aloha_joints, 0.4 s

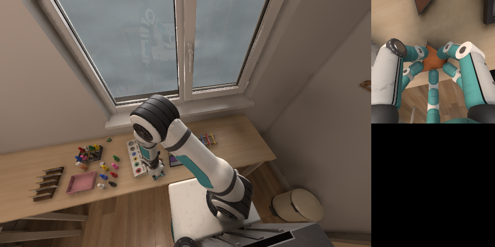R joints -48 43 124 1 13 -151, 326 298 29, 0 0 -100, -95 -30 0, 31, tips 0 -25 144, 22 -7 145, 15 20 145, -12 17 145, -22 -10 145. Torso joints 746. Base. Camera 16 173 907, 62 -14 -77, -21 -98 0
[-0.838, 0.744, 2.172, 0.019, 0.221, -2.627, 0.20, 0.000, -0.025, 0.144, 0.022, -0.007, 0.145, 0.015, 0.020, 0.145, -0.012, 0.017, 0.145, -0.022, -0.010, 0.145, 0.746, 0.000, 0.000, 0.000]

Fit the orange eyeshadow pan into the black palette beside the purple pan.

[-0.819, 0.683, 2.200, 0.017, 0.254, -2.584, 0.10, 0.000, -0.023, 0.143, 0.014, -0.005, 0.142, 0.011, 0.014, 0.142, -0.008, 0.011, 0.141, -0.014, -0.004, 0.141, 0.747, 0.000, 0.000, 0.000]
